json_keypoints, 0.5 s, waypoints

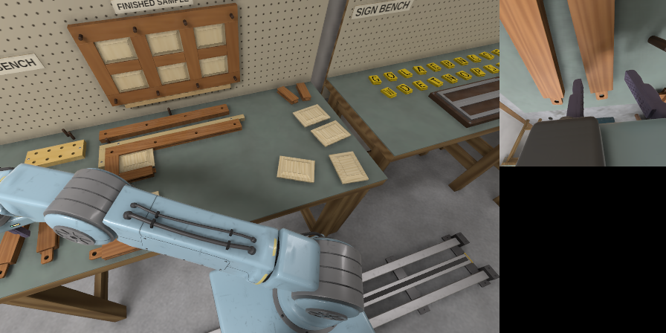R 402 622 48, 0 -1 -100, 7 -100 1, 56. Base. Camera 10 161 635, 56 -19 -80, -31 -95 0
{"arm": {"points": [401.6, 622.5, 168.1, 399.3, 659.9, 47.9, 404.8, 583.6, 48.4]}, "base": [0.0, 0.0, 0.000]}

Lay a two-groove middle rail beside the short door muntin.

{"arm": {"points": [402.3, 618.4, 136.3, 398.8, 656.1, 16.2, 404.9, 579.9, 16.4]}}
